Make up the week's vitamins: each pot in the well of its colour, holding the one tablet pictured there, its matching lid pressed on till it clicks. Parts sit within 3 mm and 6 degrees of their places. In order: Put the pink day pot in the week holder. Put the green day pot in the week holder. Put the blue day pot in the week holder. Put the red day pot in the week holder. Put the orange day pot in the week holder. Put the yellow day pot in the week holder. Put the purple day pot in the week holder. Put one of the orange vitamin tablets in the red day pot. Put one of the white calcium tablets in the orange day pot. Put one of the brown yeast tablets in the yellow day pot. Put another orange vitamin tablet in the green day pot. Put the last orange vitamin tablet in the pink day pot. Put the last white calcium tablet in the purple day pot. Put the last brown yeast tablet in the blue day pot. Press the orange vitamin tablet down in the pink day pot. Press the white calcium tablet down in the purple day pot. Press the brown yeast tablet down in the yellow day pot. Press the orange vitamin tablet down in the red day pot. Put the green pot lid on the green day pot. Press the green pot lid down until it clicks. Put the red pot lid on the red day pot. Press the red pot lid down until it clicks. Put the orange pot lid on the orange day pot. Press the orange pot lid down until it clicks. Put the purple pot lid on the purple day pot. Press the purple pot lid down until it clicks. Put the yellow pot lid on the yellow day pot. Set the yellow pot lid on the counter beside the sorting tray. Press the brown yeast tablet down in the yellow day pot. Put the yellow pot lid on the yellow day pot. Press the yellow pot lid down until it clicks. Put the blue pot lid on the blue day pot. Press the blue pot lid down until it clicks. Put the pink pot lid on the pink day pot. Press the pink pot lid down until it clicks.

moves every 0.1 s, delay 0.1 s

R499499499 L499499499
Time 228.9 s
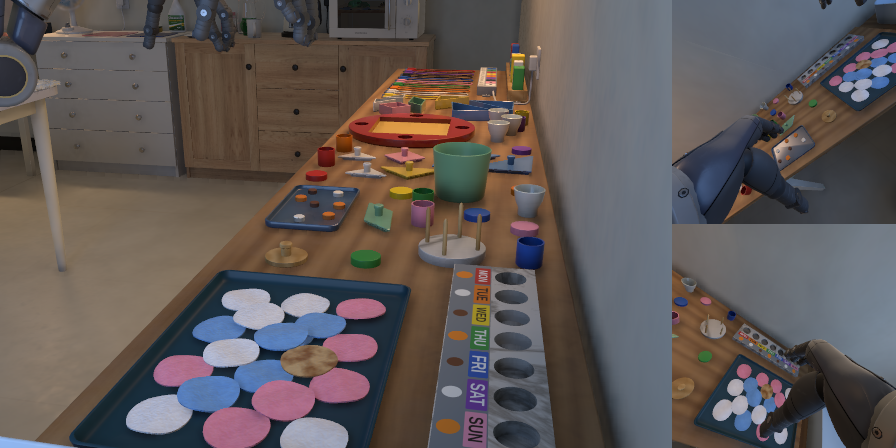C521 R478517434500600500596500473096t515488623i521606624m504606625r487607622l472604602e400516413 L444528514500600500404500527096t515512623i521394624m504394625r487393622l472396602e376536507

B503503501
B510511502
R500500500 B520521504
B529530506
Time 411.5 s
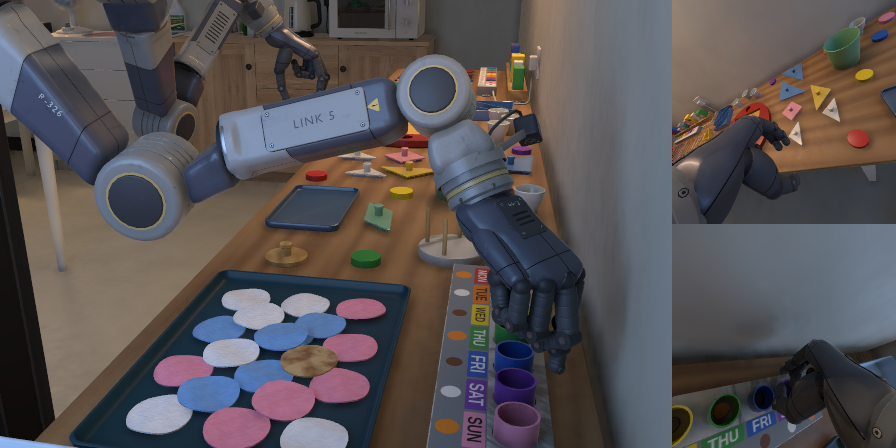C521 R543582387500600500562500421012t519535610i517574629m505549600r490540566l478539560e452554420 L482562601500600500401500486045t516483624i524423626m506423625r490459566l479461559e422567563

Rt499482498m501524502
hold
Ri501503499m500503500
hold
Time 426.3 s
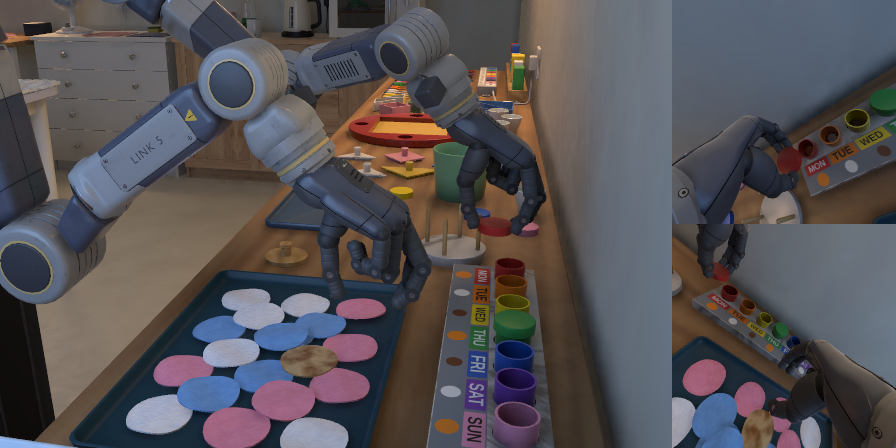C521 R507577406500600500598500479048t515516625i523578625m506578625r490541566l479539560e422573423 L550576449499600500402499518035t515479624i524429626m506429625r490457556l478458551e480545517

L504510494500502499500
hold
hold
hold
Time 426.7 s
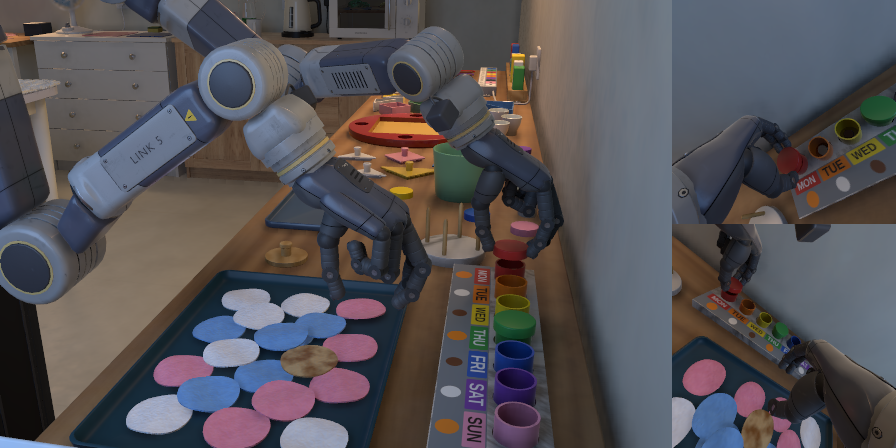C521 R507577406500600500598500479048t515516625i523578625m506578625r490541566l479539560e422573423 L552580444500600500402500521035t515479624i524429626m506429625r490457556l478458551e481543513

hold
hold
L500500501
hold
hold
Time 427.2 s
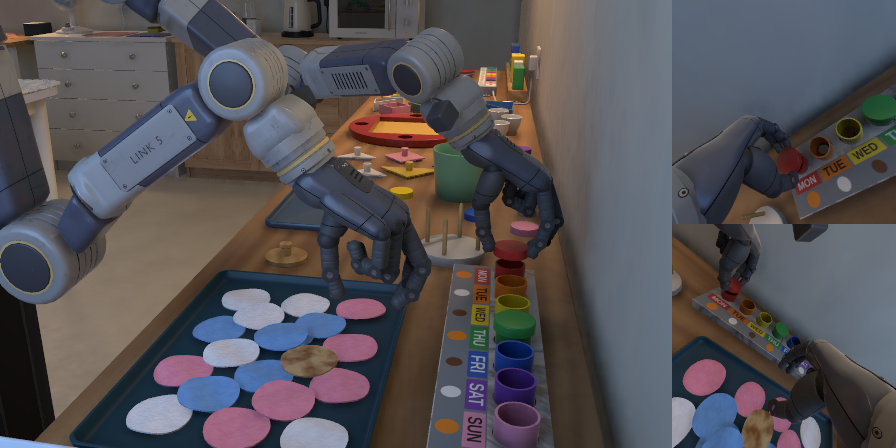C521 R507577406500600500598500479048t515516625i523578625m506578625r490541566l479539560e422573423 L552580444500600500402500521035t515479624i524429626m506429625r490457556l478458551e481543513

hold
L504502500501500507500
L507505499502500513500
L504506498501500510500
L499506499
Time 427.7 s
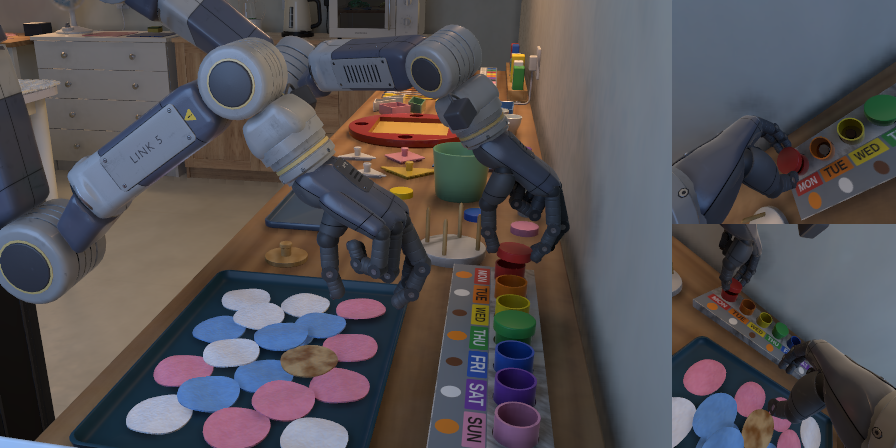C521 R507577406500600500598500479048t515516625i523578625m506578625r490541566l479539560e422572423 L554582444490599502403490521035t515479624i524429626m506429625r490457556l478458551e483538509

L495503502500500499500
L491501503499500497500
L492501503498500493500e496513515
L495501502498500489500
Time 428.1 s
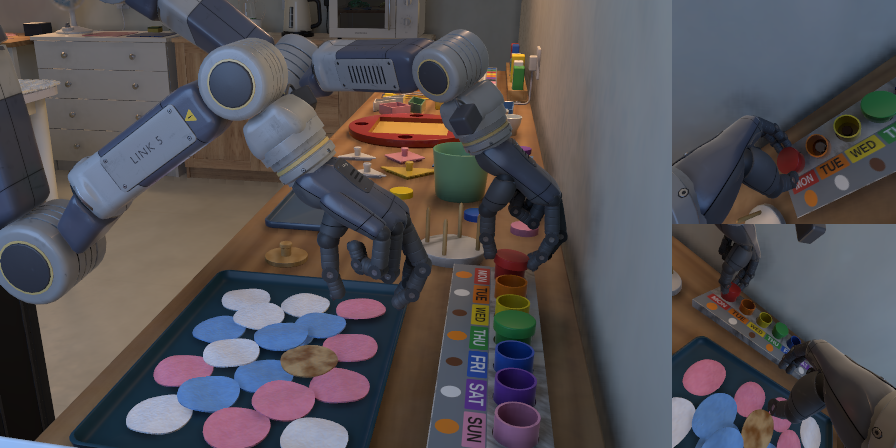C521 R507577406500600500598500479048t515516625i523578625m506578625r490541566l479539560e422573423 L553583444488599502403488521035t515479624i524429626m506429625r490457556l478458551e482540509

L498502501498500492500
L501502499499500496500t500490498i499506499m500505499
Lt500497500i500502500m500502500
L499498500t500501500i500499500m500499500
